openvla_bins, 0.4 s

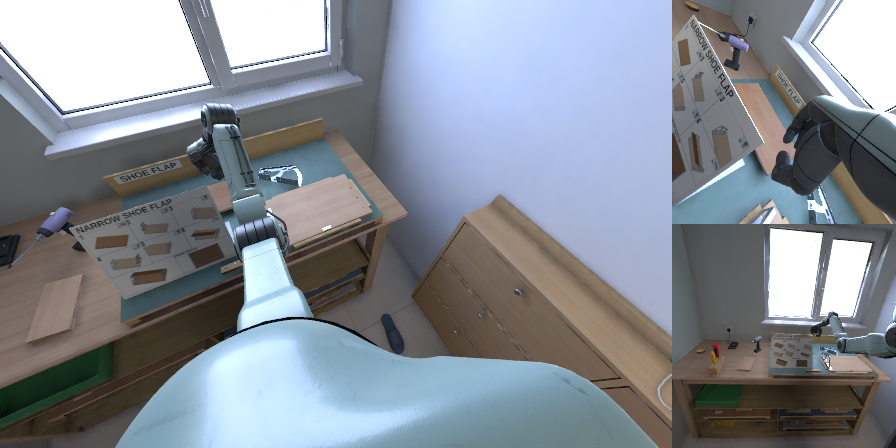R -412 -160 840, -2 62 79, -86 -41 30, 6, tips 22 38 129, 24 75 131, 8 52 89, -13 48 80. Base. Head -26 54. Camera 882, 0 -59 -80

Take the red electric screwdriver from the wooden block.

128 110 102 128 128 128 15 128 128 128 128 128 128 128 128 128 128 128 128 128 128 128 128 128
